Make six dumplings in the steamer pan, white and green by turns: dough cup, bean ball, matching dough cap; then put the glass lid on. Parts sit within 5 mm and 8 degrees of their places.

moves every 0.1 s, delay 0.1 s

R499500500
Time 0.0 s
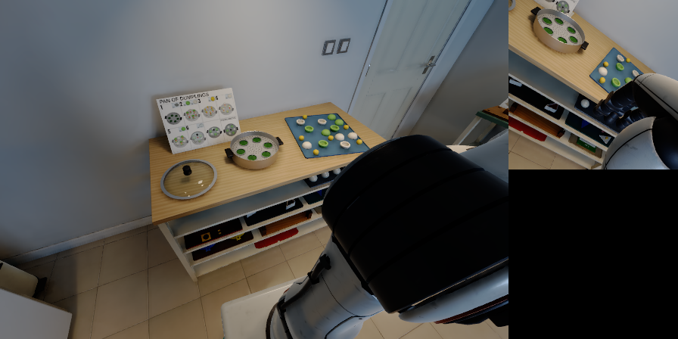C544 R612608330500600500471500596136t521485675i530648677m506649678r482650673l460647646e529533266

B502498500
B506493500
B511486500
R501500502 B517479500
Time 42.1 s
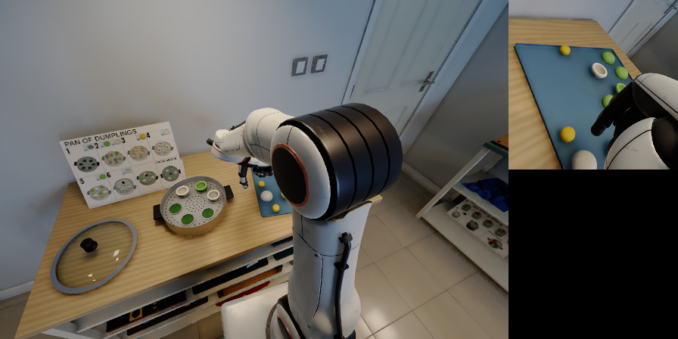C544 R502657392499600500569501573047t521519677i521614678m508561605r486557594l469556584e521536286

R553509501501506499500
R551513501500506499500
R547518501500507498500
R540524500501507498500
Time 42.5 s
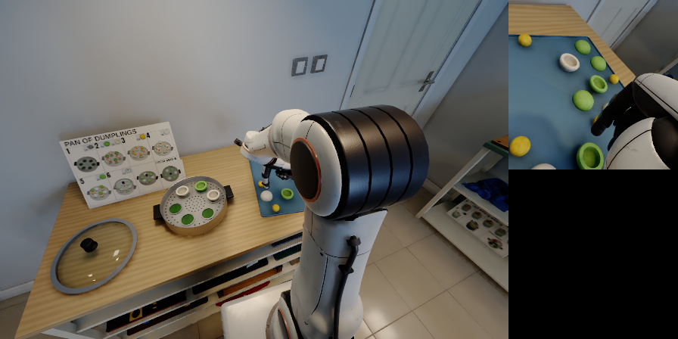C544 R525661393498600500575502566047t521519677i521614678m508561605r486557594l469556584e525536286

R528526500501506498500
R514524500501504499500
R505516501501502499500
R501507500
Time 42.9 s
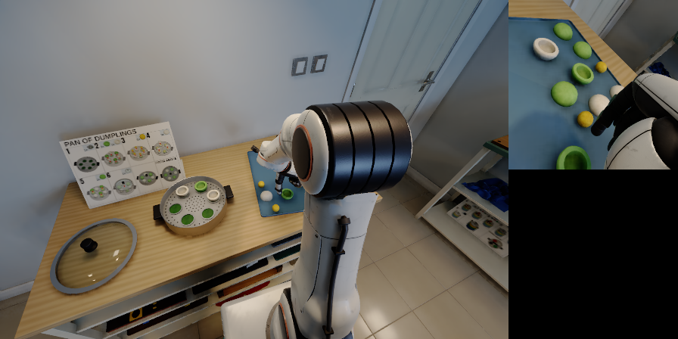C544 R538671393499600500580501560047t521519677i521614678m508561605r486557594l469556584e526538293

R500501500500501499500
hold
hold
R500510498t500505500i500495500
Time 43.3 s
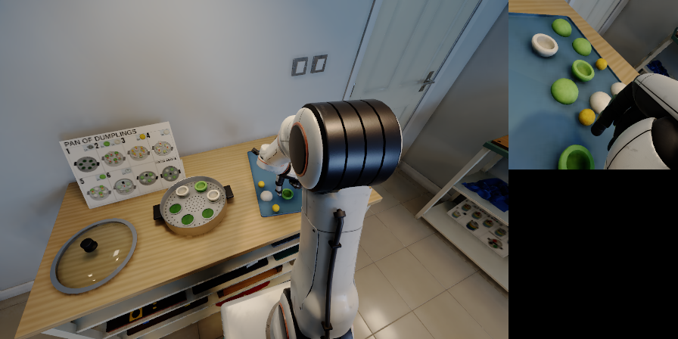C544 R538673393499600500581501559047t521519677i521614678m508561605r486557594l469556584e526538295

R500519498
R500519498t500505500i500495500
R500512499t500504500i500495500
R500506499t500504500i500495500
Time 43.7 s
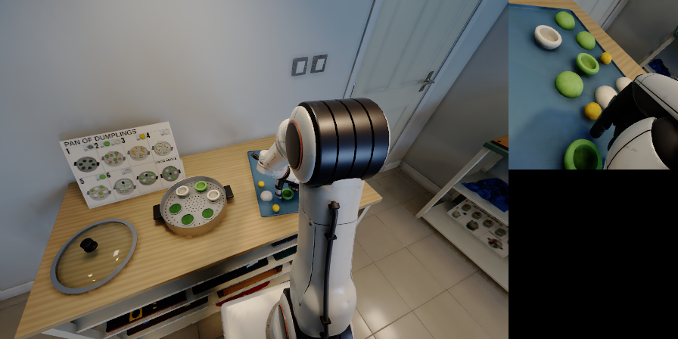C544 R538679393500600500581501559040t521523677i521609678m508561605r486557594l469556584e525540299

Rt500505500i500495500
Rt500505500i500495500
Rt500505500i500495500
Rt500501500i500499500
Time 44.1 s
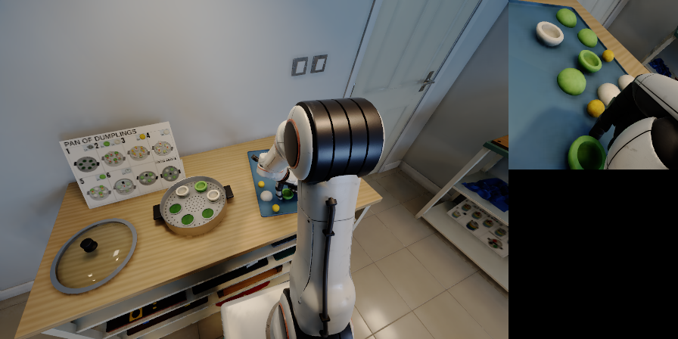C544 R538681393500600500581500559033t521528677i522604678m508561605r486557594l469556584e525540300

Rt500504499i500497499m500500498r499500498l501500499
Rm501500496r500500496l501501497
R501498499t500505499i500495499m501500495r500500496l501501496
R500489499m500500496r500501496l500500496
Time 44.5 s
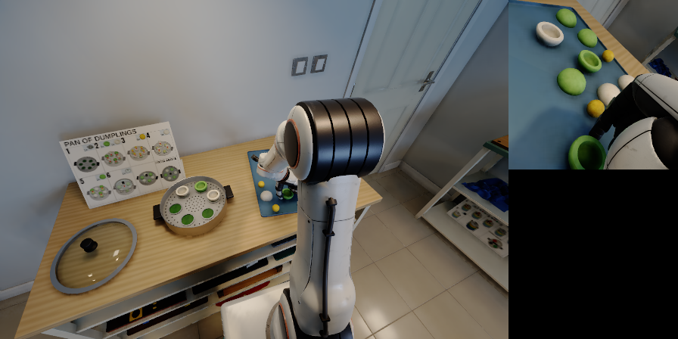C544 R538681393500600500581500559031t521530677i522603678m509561602r486557591l470556582e525540300

R498478499500499500500m500501497r500501497l500500497
R489467497500495500500t501504500m500501497r500501497
R479462495500490500500
R466465492500487500500
